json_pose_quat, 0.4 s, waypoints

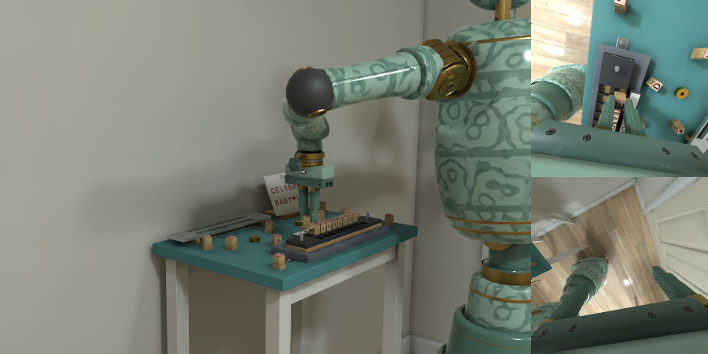R 339 -457 342, 0 0 -100, 0 -100 0, 110. L 309 363 87, -1 0 -100, 98 20 -1, 17. Base. Camera -804 1380 438, 77 -61 -17, -62 -78 1
{"right": {"position": [0.339, -0.457, 0.342], "rotation": [0.001, 1.000, 0.002, 0.000], "gripper": 0.110}, "left": {"position": [0.309, 0.363, 0.087], "rotation": [0.003, -0.633, -0.774, 0.002], "gripper": 0.017}, "base": [0.000, 0.000, 0.000]}

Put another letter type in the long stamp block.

{"left": {"position": [0.309, 0.362, 0.077], "rotation": [0.000, -0.633, -0.774, 0.001], "gripper": 0.000}}
